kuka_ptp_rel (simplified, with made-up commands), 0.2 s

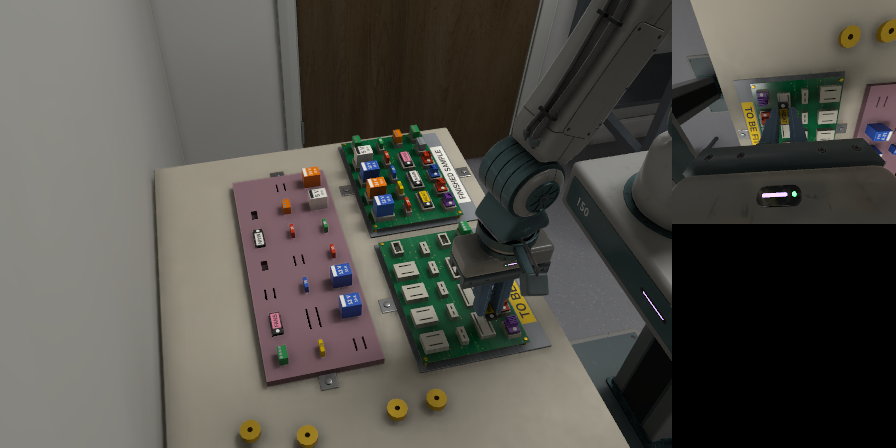R joints -21 20 -6 133 4 27 -78, 403 99 52, -1 0 -100, 100 1 -1, 13. Torso joints 549. Base. Camera 711 566 730, -15 -69 -71, -98 22 0

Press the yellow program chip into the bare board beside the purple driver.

GRIP(0.0)
